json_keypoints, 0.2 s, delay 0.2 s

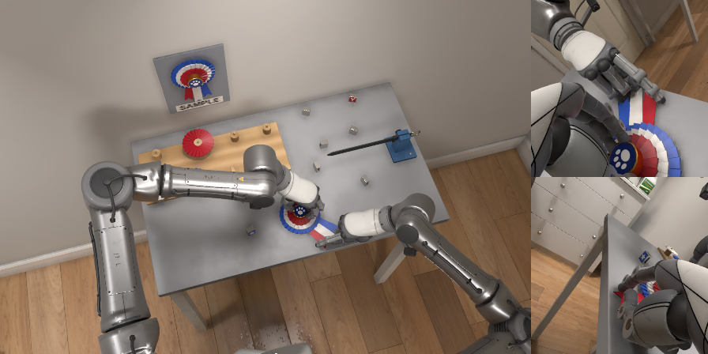R 501 -168 -9, -2 25 -97, -9 96 25, 0, tips 27 86 102, 31 119 130, 6 44 70, -10 40 63. L 561 -48 37, 1 0 -100, 11 99 1, 30, tips 15 -28 134, 25 -73 135, 7 -73 135, -11 -46 61. Base. Camera 55 -11 1328, 42 5 -91, 9 -100 -1
{"right": {"points": [503.3, -197.2, 107.6, 502.0, -177.2, -11.1, 500.2, -157.9, -6.1], "thumb": [27.2, 85.5, 102.2], "index": [30.8, 119.4, 130.3], "middle": [5.6, 43.8, 70.3], "ring": [-10.4, 40.5, 63.0]}, "left": {"points": [559.2, -48.1, 156.7, 563.4, -22.9, 36.8, 558.0, -72.2, 36.6], "thumb": [14.8, -27.5, 133.8], "index": [25.4, -73.3, 135.2], "middle": [7.1, -73.3, 135.0], "ring": [-10.8, -45.6, 60.6]}, "base": [0.0, 0.0, 0.000]}

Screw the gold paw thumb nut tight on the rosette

{"right": {"points": [504.0, -197.0, 107.1, 502.7, -177.4, -11.7, 500.9, -158.1, -6.8], "thumb": [27.0, 86.1, 102.9], "index": [30.2, 115.9, 131.5], "middle": [5.7, 43.3, 69.0], "ring": [-10.5, 40.4, 63.5]}, "left": {"points": [559.7, -48.5, 155.9, 573.8, -37.4, 36.0, 546.0, -57.9, 35.8], "thumb": [15.7, -44.0, 129.8], "index": [24.4, -64.5, 133.2], "middle": [6.0, -66.3, 132.8], "ring": [-10.8, -45.7, 60.2]}, "base": [-0.1, 0.2, 0.000]}
